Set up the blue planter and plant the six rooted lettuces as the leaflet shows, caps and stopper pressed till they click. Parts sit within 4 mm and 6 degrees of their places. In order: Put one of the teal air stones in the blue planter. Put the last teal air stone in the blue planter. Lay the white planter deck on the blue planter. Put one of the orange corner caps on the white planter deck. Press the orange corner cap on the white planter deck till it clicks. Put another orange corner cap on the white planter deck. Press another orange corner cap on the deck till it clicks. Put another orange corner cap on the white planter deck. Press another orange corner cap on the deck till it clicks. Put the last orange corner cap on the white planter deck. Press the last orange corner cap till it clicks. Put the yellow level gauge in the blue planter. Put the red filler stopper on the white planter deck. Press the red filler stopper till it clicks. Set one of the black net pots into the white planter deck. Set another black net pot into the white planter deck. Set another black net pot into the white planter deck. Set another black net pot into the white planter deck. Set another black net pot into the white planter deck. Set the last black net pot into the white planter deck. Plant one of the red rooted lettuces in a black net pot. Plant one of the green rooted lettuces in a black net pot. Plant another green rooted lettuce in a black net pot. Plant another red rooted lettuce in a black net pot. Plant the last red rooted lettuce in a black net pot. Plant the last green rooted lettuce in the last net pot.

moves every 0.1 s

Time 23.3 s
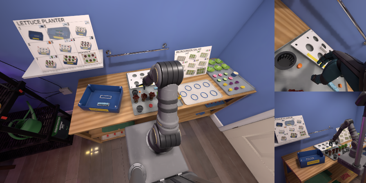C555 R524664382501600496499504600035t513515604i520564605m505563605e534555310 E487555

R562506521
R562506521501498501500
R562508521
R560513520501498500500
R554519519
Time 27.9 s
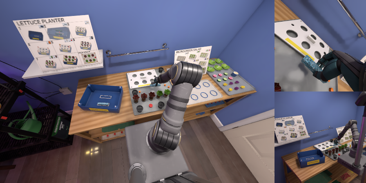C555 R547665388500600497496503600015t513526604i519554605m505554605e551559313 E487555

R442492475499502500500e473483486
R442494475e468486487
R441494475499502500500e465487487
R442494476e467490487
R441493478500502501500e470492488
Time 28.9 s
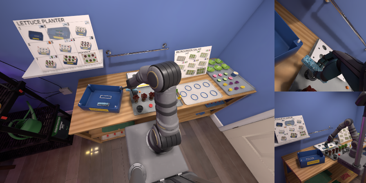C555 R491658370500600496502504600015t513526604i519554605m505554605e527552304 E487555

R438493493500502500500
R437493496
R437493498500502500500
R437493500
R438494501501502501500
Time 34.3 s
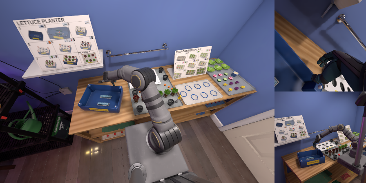C555 R457655386500600498501502600032t512517604i520562605m506562605e514569318 E487555

R556505534500495500500e530497510
R556505535501495500500e530500511
R556505535501494500500
R556505535501494500500
R556505535500495500500
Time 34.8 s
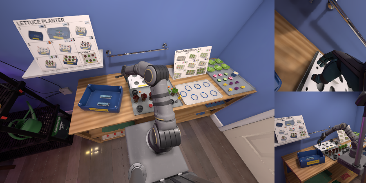C555 R483658402500600499492501600033t512517604i520562605m506562605e528570323 E487555

R556505534500495500500
R556505535501495500500
R556505535501494500500
R555507534501495500500
R553512533501495500500
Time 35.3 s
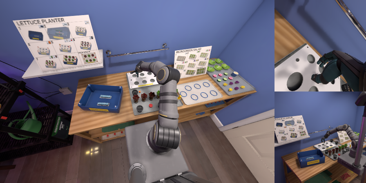C555 R506660417501600499484501599033t512517604i520562605m506562605e544579329 E487555

R548518530501495500500
R534526521
R519529511
R506521504
R502510501
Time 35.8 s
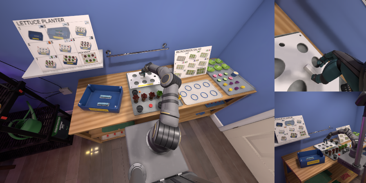C555 R522671427501600500479500598033t512517604i520562605m506562605e551593333 E487555

hold
hold
hold
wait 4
R499500500
hold
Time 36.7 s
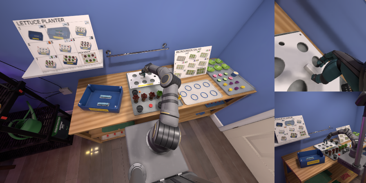C555 R522672427501600500479500598033t512517604i520562605m506562605e551593333 E487555

hold
hold
R500503500500500501500
R500507500t500504500i500498500m500497500
R500512500499500501500t500505500i500496500m500495500
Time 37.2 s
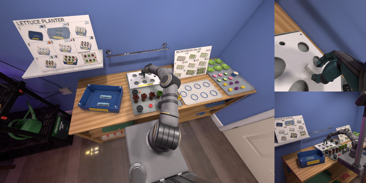C555 R522674427500600500479500598030t512518605i520561605m506561605e551594333 E487555

R500514500i500496500
R500515500i500499500m500499500e501513502
R500514500t501509498i500497499m499496498
R500510500t500501500i500499500m500499500
Rt501507499i500497500m500496499
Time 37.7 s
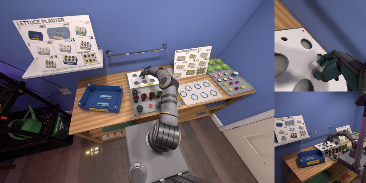C555 R522680427500600499479501598019t513525604i520557605m505556605e551599334 E487555

Rt500497501i500500501m500501501
Rt500502500m500499500
Rt501508498i500496499m500496499
Rt501517494i499491497m500491497
Rt500498501i500498500m500499501
Rt500497501i500502501m500501501
Rt500506499i500498500m499497499
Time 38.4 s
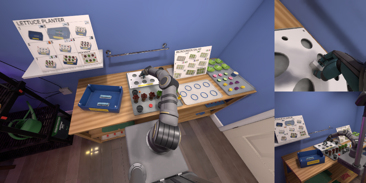C555 R522680427500600499479500598013t513528604i520554605m506554605e551599334 E487555

Rt501516495i499493498m499493497
Rt502519492i499491497m499491496
Rt502516493
Rt502517493i499491497m500490496
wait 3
R500487500
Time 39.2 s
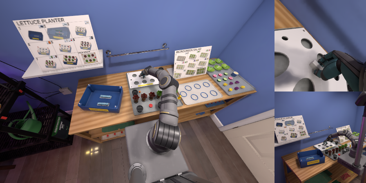C555 R522680427500600499479501598009t513531603i520552605m505552605e551599334 E487555

R500473499
R498462498
R495458496
R491459494
R488460491500501500500
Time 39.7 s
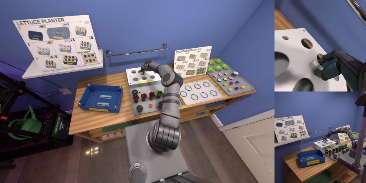C555 R520663425500600500479500598009t513531603i520552605m505552605e552589332 E487555

R483464486500502500500
R476467482500502500500
R466472475500503500500e486467487
R458478469500504500500
R453486465500504500500
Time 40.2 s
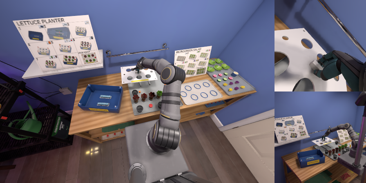C555 R505651415500600500484500599009t513531604i520552605m505552605e546574326 E487555

R451493464500504500500
R451497464499504500500
R451499463499505500500
R451499463500505500500
R450499463500505500500e471492489
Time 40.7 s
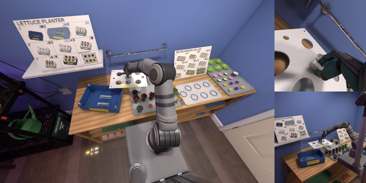C555 R482650398500600500491500600009t514531604i520552605m505552605e531564319 E487555

R451499464500504500500e474496491
R451500464500504500500e475499492
R451500464500504500500
R450499463500505500500
R451499463499504500500
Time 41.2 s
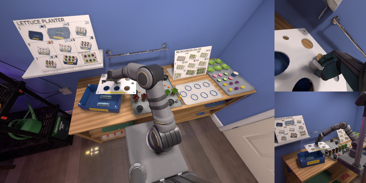C555 R459650381500600500498500600009t513531604i520552605m505552605e518563315 E487555

R451500463499504500500
R451499464500504500500
R451499464500505500500
R451499464500505500500
R454501466500504500500
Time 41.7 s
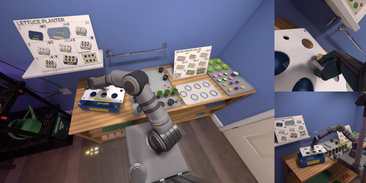C555 R436651364500600500506500600009t514531604i520552605m505552605e504568311 E487555

R465508473500503500500
R479515483e483518499
R491513493
hold
hold
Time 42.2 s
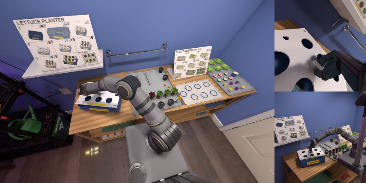C555 R428655358500600500508500600009t514531604i520552605m505552605e497575310 E487555

hold
hold
hold
hold
hold
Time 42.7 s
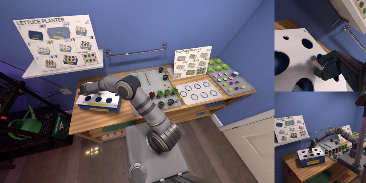C555 R428655358500600500508500600009t514531604i520552605m505552605e497575310 E487555

hold
hold
R502498500
hold
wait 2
R499499501501499500500
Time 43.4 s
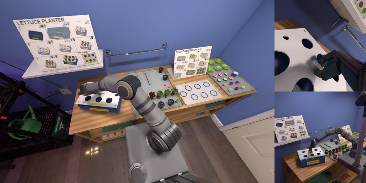C555 R428655358500600500508500600009t514531604i520552605m505552605e497574310 E487555

R498500501502498499500
hold
R500499500
hold
hold
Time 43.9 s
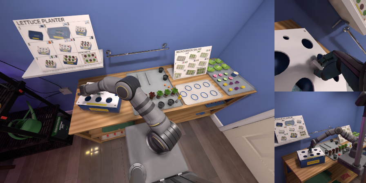C555 R428655358501600501506499600009t514531604i520552605m505552605e496575310 E487555

hold
hold
hold
R501502500
R501506500499499501500t500518492
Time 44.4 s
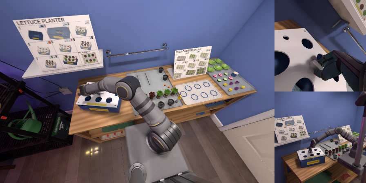C555 R428656358501600501506499600009t514531604i520552605m505552605e496575310 E487555

R501510500
R502510500
R501507500
hold
hold
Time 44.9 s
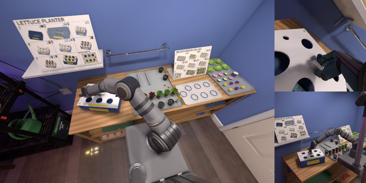C555 R428660358500600500505500600009t513531603i520552605m505552605e496577310 E487555

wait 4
R501500500
R501502500t501513495i499493498m500493497
Rt500505498i500498499m500498499
Rt500499500i500501500m500501500
R501500500t500499500m500501500
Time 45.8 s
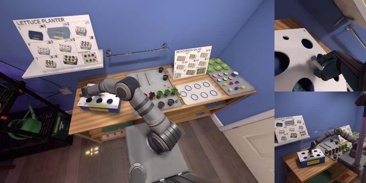C555 R428661358500600501505499600012t513529604i520554605m506553605e495577310 E487555

Rt500498500i500502500m500502500
Rt500498500i500502500m500502500
Rt500494500i500505500m500505500
Rt500493500m500504500
Ri500502500
Rt500496500
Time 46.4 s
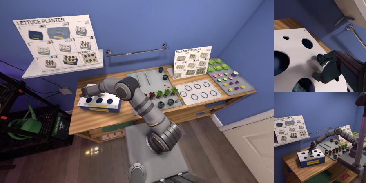C555 R428661358500600501505499600024t513522604i520558605m506558605e495577310 E487555

Rt500498501
hold
Ri500500501
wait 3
R501483501
R506470502500501500500t500498500i500502500m500502500
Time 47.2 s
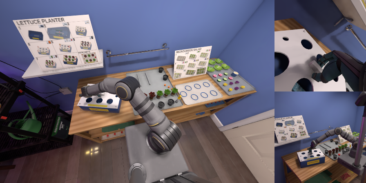C555 R428658358500600501505499600026t513520605i520558606m506558605e496577310 E487555

R524471506500504500500t500497500i500503500m500503500
R544486511500507500500
R558498515500509500500
R562504516500510499500e528479503
R563506516499511499500
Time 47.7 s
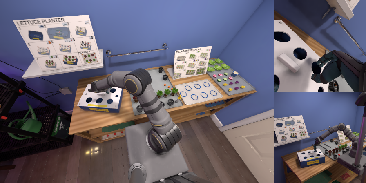C555 R449654364500600501517499599031t513517605i520561606m506561605e506565310 E487555

R563507516499511500500
R563506516500510500500
R563506516500510500500
R562506517500511499500
R562507517499511499500
